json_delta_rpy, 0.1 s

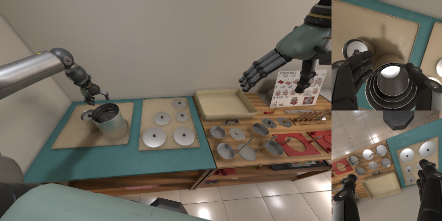R 472 -238 548, 0 0 -100, 0 100 0, 126, tips 0 -75 145, 23 74 147, 0 74 147, -23 74 147. L 597 526 251, 28 12 -95, 42 -91 1, 68, tips 0 49 145, 23 -37 147, 0 -37 147, -23 -37 146. Base. Camera 134 15 753, 66 12 -74, 18 -98 0

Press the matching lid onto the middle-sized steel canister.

{"right": {"position": {"x": -0.3, "y": 0.4, "z": 0.2}}, "left": {"position": {"x": 3.3, "y": -10.7, "z": 0.2}, "rotation": {"roll": -0.5, "pitch": 1.0, "yaw": 0.1}, "grip": 0.38, "thumb": {"thumb_x": 0.0, "thumb_y": -2.5, "thumb_z": 0.2}, "index": {"index_x": 0.0, "index_y": 3.5, "index_z": 0.0}, "middle": {"middle_x": 0.0, "middle_y": 3.5, "middle_z": 0.0}, "ring": {"ring_x": 0.0, "ring_y": 3.8, "ring_z": 0.0}}}
